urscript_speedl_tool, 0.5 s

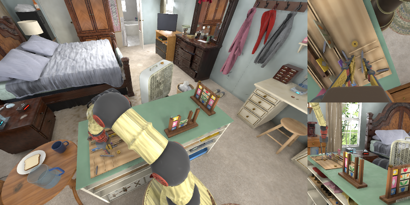R -334 866 389, 1 100 0, 0 0 -100, 24. Base. Camera 953, 0 69 72, 100 0 0

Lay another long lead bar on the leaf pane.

speedl(in_tool([-0.070, 0.029, 0.037, 0.00, 0.00, 0.04]), a=5)
rq_move(209)
set_base([0.000, 0.000, 0.000])
